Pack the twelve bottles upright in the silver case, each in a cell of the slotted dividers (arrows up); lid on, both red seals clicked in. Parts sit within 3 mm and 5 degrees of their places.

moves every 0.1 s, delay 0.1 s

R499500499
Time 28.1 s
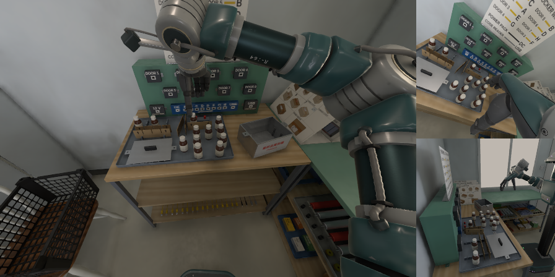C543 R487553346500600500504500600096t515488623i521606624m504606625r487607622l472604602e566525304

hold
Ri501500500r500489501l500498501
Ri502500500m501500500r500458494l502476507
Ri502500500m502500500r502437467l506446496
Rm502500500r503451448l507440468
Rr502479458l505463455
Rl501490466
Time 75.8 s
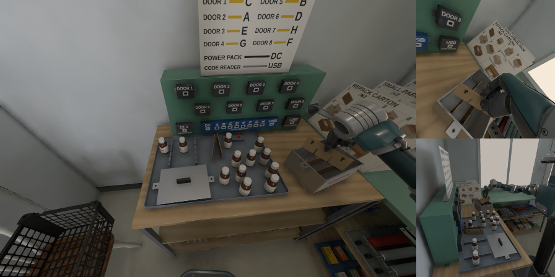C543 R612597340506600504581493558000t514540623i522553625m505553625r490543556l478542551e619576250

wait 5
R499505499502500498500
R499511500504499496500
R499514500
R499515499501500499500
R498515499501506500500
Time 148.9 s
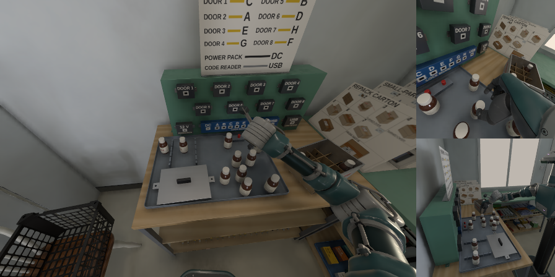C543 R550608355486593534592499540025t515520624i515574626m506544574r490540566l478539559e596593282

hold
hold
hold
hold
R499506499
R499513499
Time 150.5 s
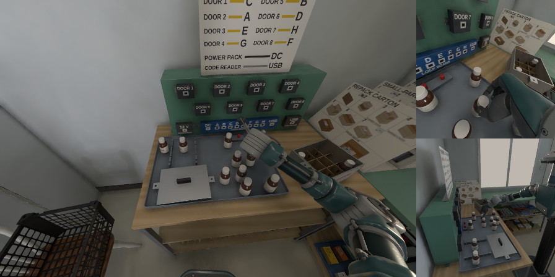C543 R550619355485593534592500540014t515526624i515565625m506544574r490540566l478539559e596597278

R499498499t502522494i504478493
R499491499500502500500t502521494m500500497r500500497l501501497
R499482499500504500500m500500497r500500497
R499472499500506500500t503521493m500500497r500500497l501500498e497487513
R500464500501507500500m500500497r500500497l500500498e506463518
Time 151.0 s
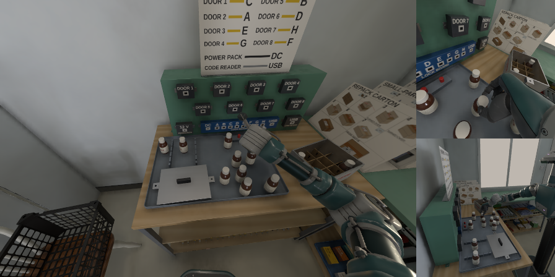C543 R550612355486593535594500535012t514527624i518563626m506544569r490540561l479540556e595595282

R508458501500510500500e517436518
R521455501500513499500i501479492m500500497r500501497l500500498e520426511
R533459502500515500500e519438499
R542467502500515500500t504520494m500500497r500501498l500501498e515459491
R547477503499514500500e515470486
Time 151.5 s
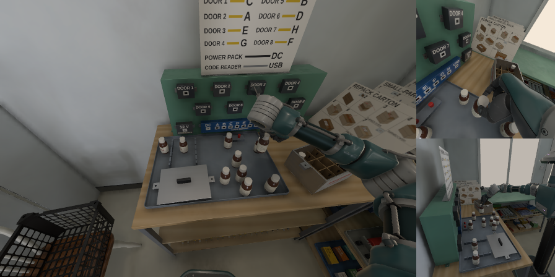C543 R563592356496593538599500512012t515527624i515563626m506544565r490541558l479540553e604564285

R550486504499513500500e517472482
R551491504500512500500t503521494m500501499r500501499l500501499e516481481
R552494503501512500500e512493482
R552497503500511500500e510498485
R552499504500511499500r499501499e507499489
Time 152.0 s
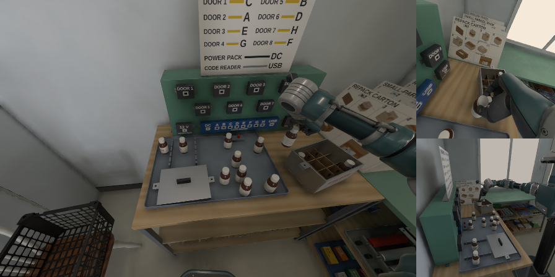C543 R592587359503593537599501489012t516527624i515563625m507545563r490542556l478541551e611556276

R552499504501511499500e506498490
R552499504501511499500
R552498504500511499500
R552499504500511499500
R548499504501510499500
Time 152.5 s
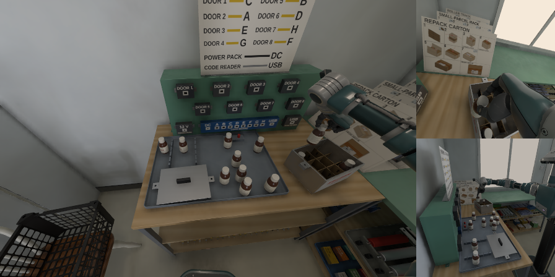C543 R622587362512593535595500469012t516527624i515563625m507545563r490542556l478541551e612555273

R542499502501509500500
R530499501500507500500
R518499501500504499500
R509499501
R503499499501501499500
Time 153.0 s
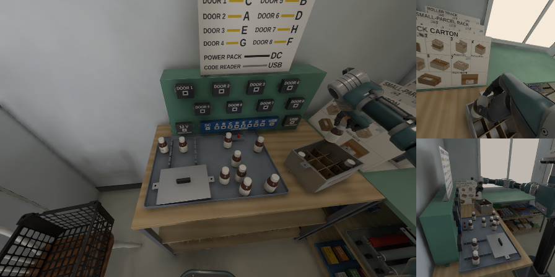C543 R637587363515593534591500459012t516527624i515563625m507545563r490542556l478541551e611555274

R500498499
R499498499t501521493r500501500e499497501
hold
hold
hold
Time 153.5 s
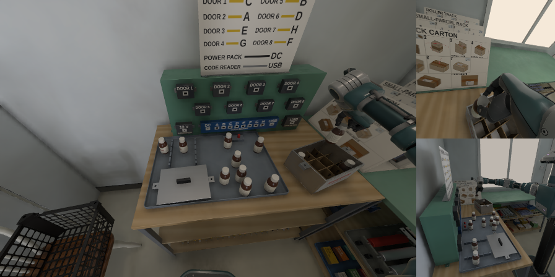C543 R638587363516593534591500458012t516527624i515563626m507545563r490543556l478541551e612555274

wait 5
R498498499
hold
hold
R500506498499500500500
R501514499498500500500
R501523499
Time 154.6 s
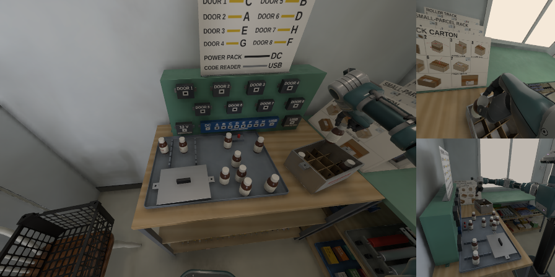C543 R638589363516593533591500458012t516527624i515563626m507545563r490543556l478541551e611556275

R500528499499500500500
R500531498
R500532498
R499531498
R499529498e498509503
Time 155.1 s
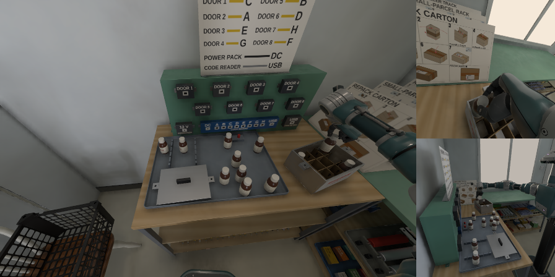C543 R638606363515594532591499458012t516527624i515563626m507545563r490543556l478541551e611562274

R499523499e498506502
R499516499e498506503
R499511498e499505501
R499509498
hold
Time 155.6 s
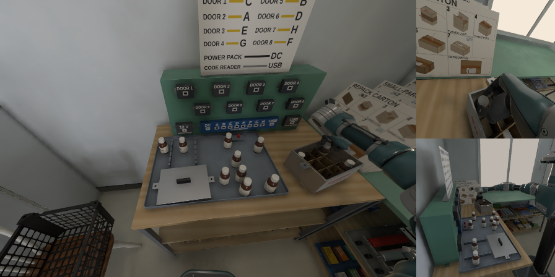C543 R638617363515593532591499458012t516527624i515563626m507545563r490543556l478541551e611565274

R498500499
hold
hold
R499500499
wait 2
Rt501510498i502489497
Rt500499500i500499500
Ri500501500
Rt500499500i500501500
Rt500498500i500502500
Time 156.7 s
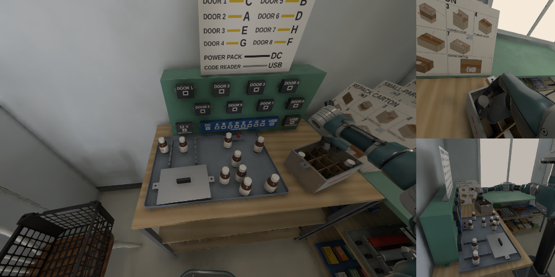C543 R638618363515593532591499458015t516525624i515566626m507545563r490543556l478541551e611565275

R499500499t500497500i500502500
Ri500503500
Rt500499500
Ri500502500
hold
Ri499502500
hold
R499495499500499500500i499503500
R499488499500497500500i500503500
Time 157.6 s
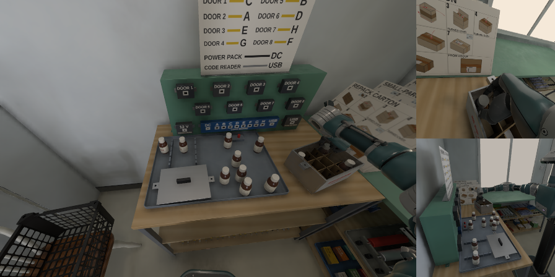C543 R638618363515594532591499459019t516523624i515568625m507545563r490543556l478541551e611565274

R495480499500493500500t500501500
R488474500500489500500m500500501r500500501l500500501
R475476501500486500500t500496500i501505500m500499505r500497503
R461484502500484500500i500504500m500500506r500498506l501498505
R450492503500483500500m500500506r500500505l501499503e502496497
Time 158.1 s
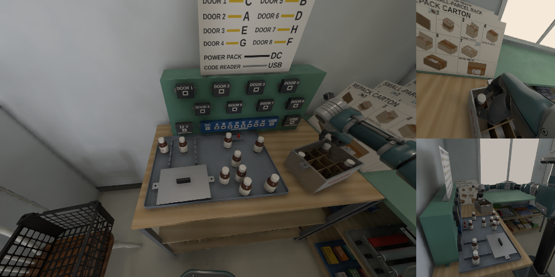C543 R628607364508593535598499479024t516521624i515574626m507544567r490541559l478541553e614562270

R446497504500483500500m500500506r500500503l501498504e500497500
R444499504501484501500m500499505r500500502l501498503e498499504
R444501503500484501500r500500502
R444500503500484500500r500500502l500500502
R444500504500483500500r500500502
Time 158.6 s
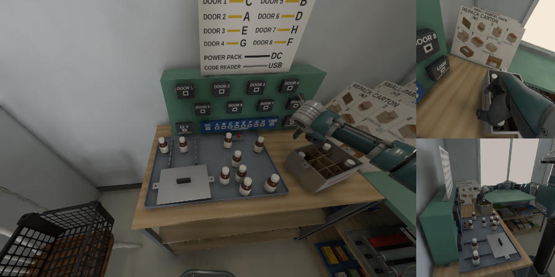C543 R598607366497593536600499510025t515519624i515574626m507544574r490541564l479538558e613562272

R444500504500483501500
R445500504500484501500r500499501l500501501e491501514
R444500504500484500500r500499501e490501515
R444500504500483500500e488500517
R444501504500483501500
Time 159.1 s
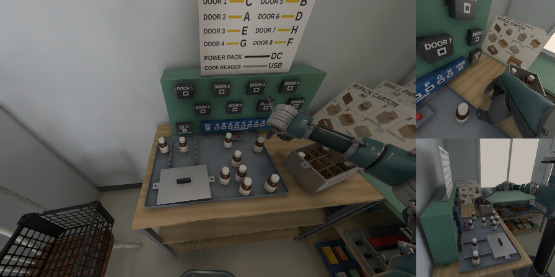C543 R568607369486593533592499540025t515519624i515574626m507544574r490540566l478539560e607563280

R444500504500484501500
R444500504501484501500
R444500504501483501500e482501519
R444500503500483500500e480499520
R444499504500484500500e477502521
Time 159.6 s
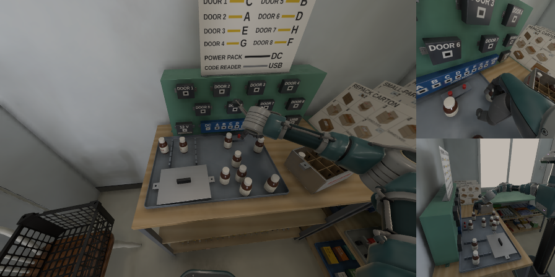C543 R537608371476593528575500566025t515519624i515574626m507544574r490540566l478539560e598564291

R444500504500484500500e476504520
R444500504500483501500e475503519
R444500504500483501500e473501519
R445501504501484500500e472501518
R445500504501484500500e471500517
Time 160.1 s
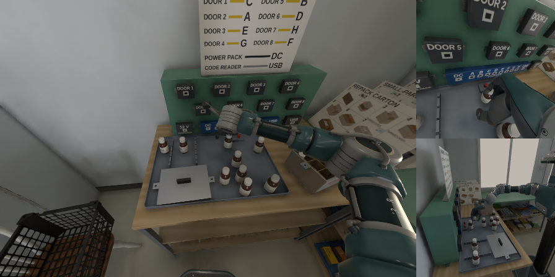C543 R507608373469593519551500586025t515519624i515574626m507544574r490540566l478539560e583565302

R444500504500484501500
R444499504500484501500
R445500504500484501500
R450500504501485501500e467500512
R457500503501488500500
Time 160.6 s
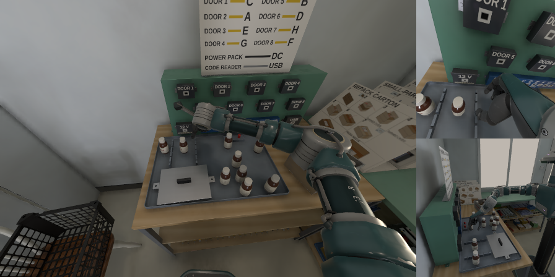C543 R478608375464593508523500597025t515519624i515574626m507544574r490540566l478539560e565565310

R468499502501491500500
R477500501500493501500
R486500500500496501500
R492499500500498500500
hold
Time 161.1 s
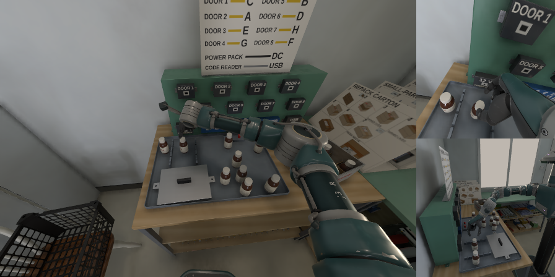C543 R467608376463593504512500599025t515519624i515574626m507544574r490540566l478539560e558566312

R498500499
hold
hold
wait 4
R500500499
hold
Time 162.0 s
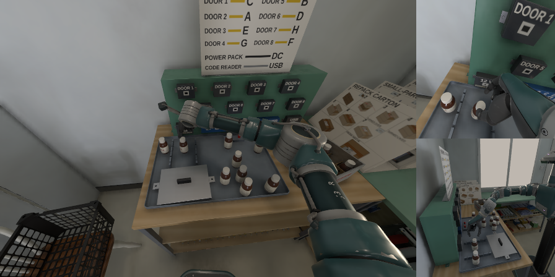C543 R467608376463593504512500599025t515519624i515574626m507544574r490540566l478539560e557566312

hold
hold
R499506498
R499513498
R499518498
R499518498t499502501i500496500e499508499
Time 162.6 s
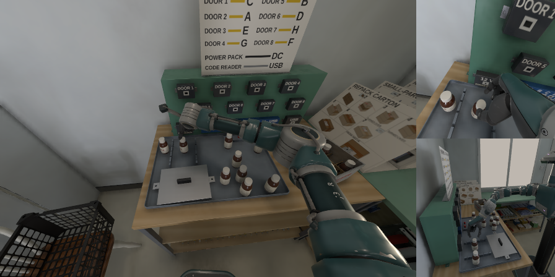C543 R467612376463593504512500599025t515519624i515574626m507544574r490540566l478539560e557569312

R499516499t499504501i500494500e499506499
R499512499501500500500t499505500i500494500
R499507498t500506500i500494500
R499502499t500506500i500494500
Ri500494500
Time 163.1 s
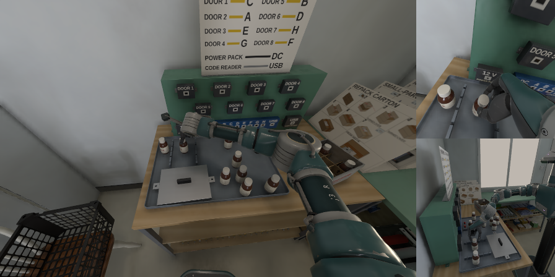C543 R467619376463593505512500599015t515525625i515567626m507544574r490540566l478539560e557571312

Rt500501500i500498500
Rt501508497i502490497m500500499r500500499l501500499
Rt502517495i503483494m500500497r500500497l501500497
R499498499500499500500t502523493i503478492
R499490499500498500500i503480493m500500497r500500497l501500497
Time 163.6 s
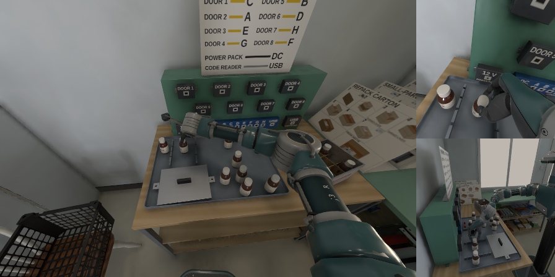C543 R466619376463593504512500599012t515527624i515564625m507544572r490540564l479539558e557571312

R500480499500497500500m500500497r500500497
R501468499500494500500m500500497r500500497l500500498
R504459498500491500500m500500497r500500497l500500498e511477500
R514453495500488500500
R524454491500486500500i503479493m500500497r500501497l500501498
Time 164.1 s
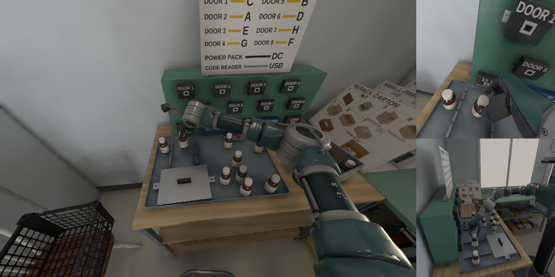C543 R468604375463593500500500600012t515527624i515564625m507544567r490540560l479540554e563562311

R536462488500485500500
R544472485500485500500m500500497l500501498
R549482483499486500500e546497478
R550489481499487500500i504479492m500501498r500501499l500501499e545499475
R550494481500488500500e543504472
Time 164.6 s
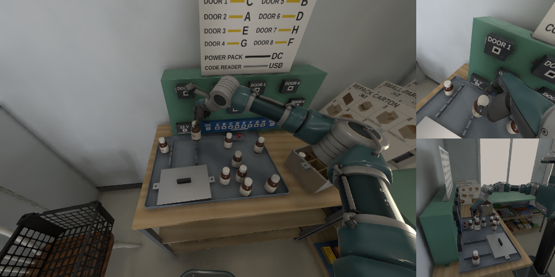C543 R490588368464593491474500597012t515528624i515564626m507544564r490541557l478541552e586558301

R551497481500488500500e539507471
R552499481499488500500r499502499e535508470
R552501481499489500500e532508469
R552501481499489500500e529505469
R552500481499489500500e526505469
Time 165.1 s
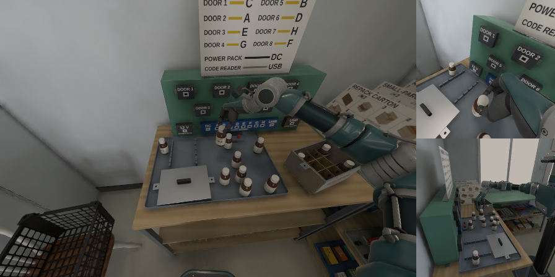C543 R519588358467593484454499589012t515527624i516564625m507545563r490543556l478542551e605561284

R552499481499489500500e522503471
R551499481499489500500
R551500481500488500500
R552500481500488500500
R552500481499489500500
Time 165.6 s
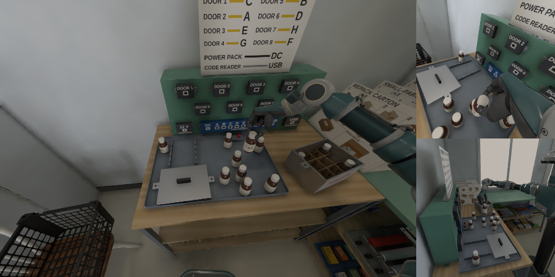C543 R547587348471593477436499577012t515527624i516564625m507545563r490543556l478542551e615562269

R551499481499489500500t503522493
R551500481500489499500
R551499482500489499500e506496486
R551500481499489500500e505494489
R551499481499489500500
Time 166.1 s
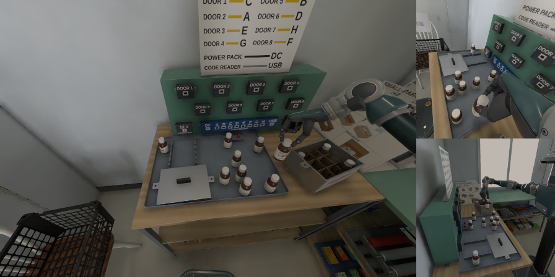C543 R576587338476593471422499563012t515527624i516564625m507545563r490543556l478542551e619561259

R551499481500489499500
R550499481500489499500
R545499482499489499500
R539499485499491499500
R527499490500494499500
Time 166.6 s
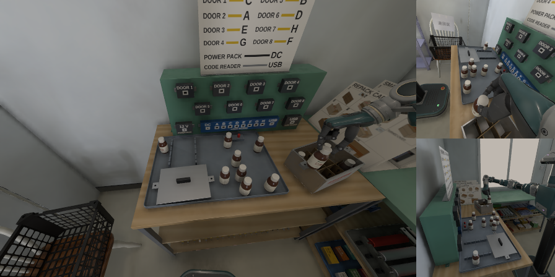C543 R603587329482593467411499546012t515527624i516564625m507545563r490543556l478542551e619560258

R516499493500496500500
R507499496499497499500
R503500498t504522493i502480493
hold
hold
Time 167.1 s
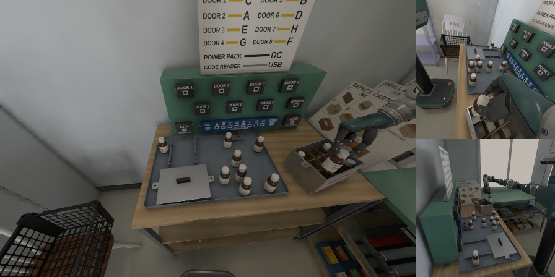C543 R611587326484593466409500541012t515527624i515564625m507545563r490543556l478542551e619559259

hold
hold
hold
hold
hold
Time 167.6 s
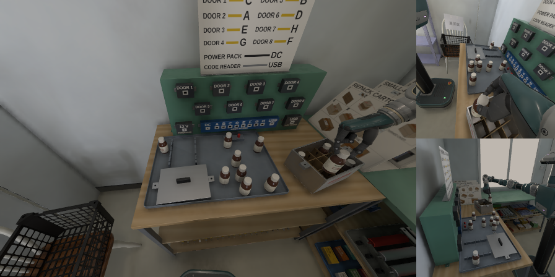C543 R611587326485593466409500541012t517527624i515564625m507545563r490543556l478542551e619559260

Rt501522493
hold
R498498498
hold
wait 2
R499506499501500500500t500522493
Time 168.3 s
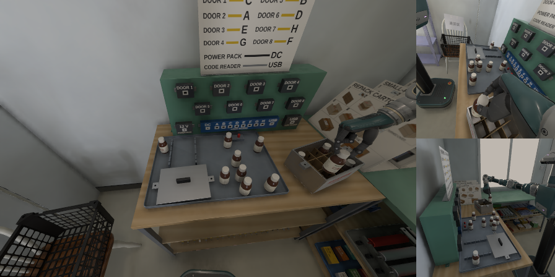C543 R610587326485593466409500541012t517528624i515564625m507545563r490543556l478542551e619559259

R499515500502500501500
R500523500
R500528499501500500500
R499532499
R499533499e499507499
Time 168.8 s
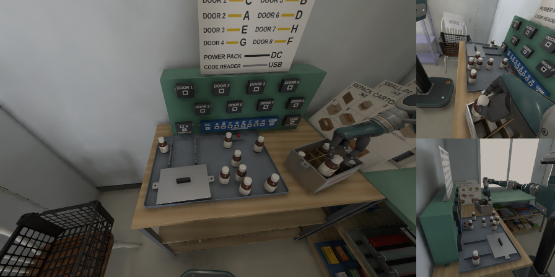C543 R611598327484593467409498541012t516528624i515564625m507545563r490543556l478542551e619563258

R499532499e499505501
R499530499
R499524499
R498517498
R498512498
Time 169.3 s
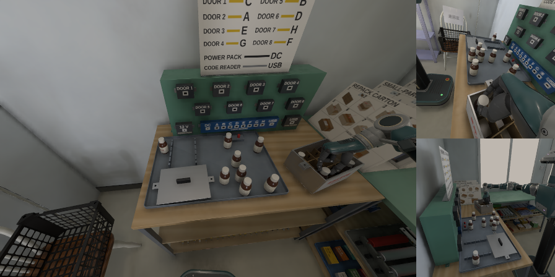C543 R611615327484593467409498541012t516528624i515564625m507545563r490543556l478542551e619567257

R499509499
R499504499
hold
hold
R499500499
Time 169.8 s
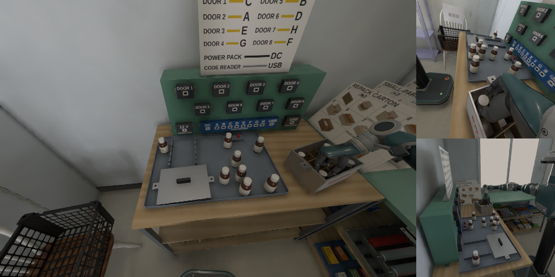C543 R611618327484593468409498541012t516528624i515564625m507545563r490543556l478542551e619568258

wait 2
Rt500511497i502489497
Rt500501500i500499500
Rt500499500i500501500
Rt500498500i500501500
Rt500498500i500501500
Rt500498500i500502500
Rt500497500i500503500
Rt500499500i500503500m500500501r500500501l500500501
Rm500499505r500498504
Rm500499506r500499504l500499501
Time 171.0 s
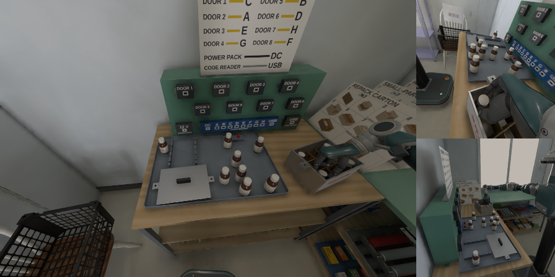C543 R611619327484593468409498541019t515523625i515569626m507545563r490543556l478542551e619568258

Rr500500503l500500501
Rr500500502l500500501
R498495499501500499500i500501499l500500502
R498488499502500499500
R494480498504500498500
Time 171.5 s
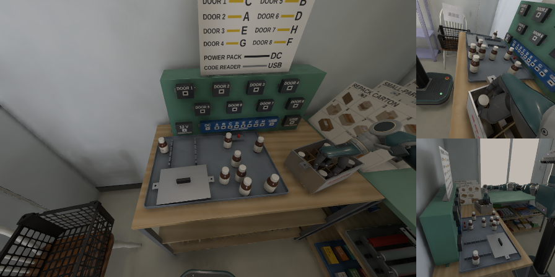C543 R611617327484594468409499541018t516524625i515569625m507544569r490541561l478541554e619567257

R488474497506500497500m500500502r500499501l501500501
R476476496507500497500t499496500i500505501m499499503r500499503l501500502
R463484494508501496500m499499503r500499503l501498503
R454492494509500496500m500500502l501498503
R449497494509500496500m500500502r500500502l501499503
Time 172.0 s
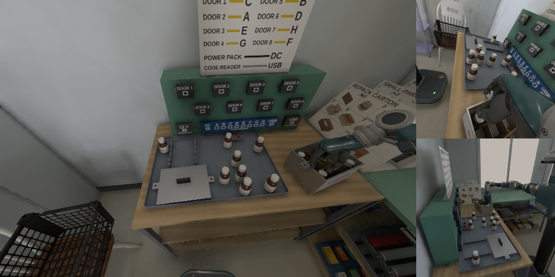C543 R599607325491598480409500541023t515520625i515574626m506543572r490540564l478540557e622562246

R447501494508500496500t500499500l500500502
R447502493508501496500m500501502l500500501
R450502493508501497500m500501501
R455501494507500498500
R465501496505500498500
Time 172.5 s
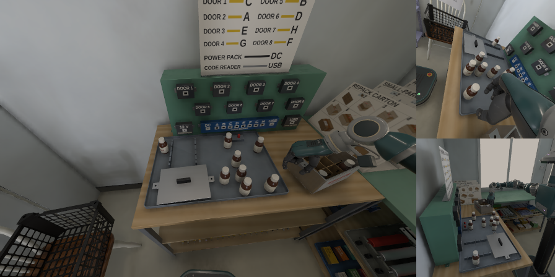C543 R574608323498600494409500542025t515519625i515575626m506544574r490540566l479539559e623561241

R476501497504500499500
R486500498503500499500
R494499498
R497499499
hold
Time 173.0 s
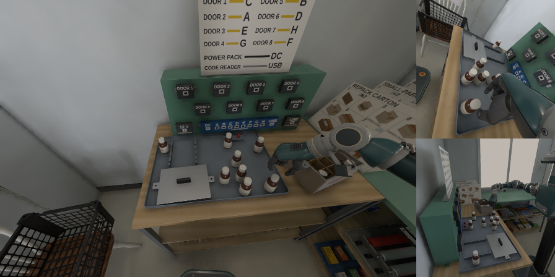C543 R563608322500600500409500542025t515519625i515575626m506544574r490540566l479539559e623562242

hold
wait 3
R499507499
R499514499
R500518499
R500518499t500503500i500496500
